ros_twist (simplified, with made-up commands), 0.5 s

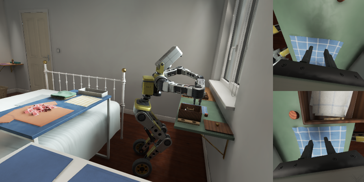R 393 -164 839, 0 0 -100, -98 18 0, 38. L 458 22 842, -7 -17 -98, 88 -48 2, 38. Base. Camera -203 -1508 1287, 2 97 -26, 100 0 6

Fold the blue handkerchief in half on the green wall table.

right_twist: {linear: {x: -0.017, y: 0.007, z: 0.006}, angular: {x: 0.00, y: -0.01, z: -0.27}}
right_gripper: {position: 0.038}
left_twist: {linear: {x: -0.015, y: 0.008, z: 0.005}, angular: {x: -0.03, y: 0.03, z: 0.27}}
left_gripper: {position: 0.038}
cmd_vel: {linear: {x: 0.000, y: 0.000}, angular: {z: 0.000}}
